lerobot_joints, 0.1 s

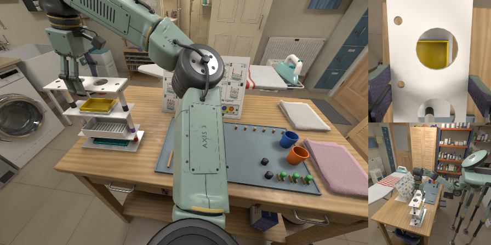R joints 1 119 -70 72 116 -107 -10, 612 376 283, 0 15 -99, 100 4 0, 87. Torso joints 607. Base. Head 8 42. Camera 238 12 493, 73 10 -68, 14 -99 0
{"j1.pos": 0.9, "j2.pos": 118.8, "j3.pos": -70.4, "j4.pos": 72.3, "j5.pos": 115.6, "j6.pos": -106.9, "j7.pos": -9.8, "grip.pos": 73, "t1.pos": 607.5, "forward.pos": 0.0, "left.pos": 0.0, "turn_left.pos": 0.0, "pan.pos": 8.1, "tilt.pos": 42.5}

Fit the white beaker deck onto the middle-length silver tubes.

{"j1.pos": 1.5, "j2.pos": 117.8, "j3.pos": -70.4, "j4.pos": 74.0, "j5.pos": 115.2, "j6.pos": -106.1, "j7.pos": -9.2, "grip.pos": 65, "t1.pos": 607.5, "forward.pos": 0.0, "left.pos": 0.0, "turn_left.pos": 0.0, "pan.pos": 8.1, "tilt.pos": 42.4}
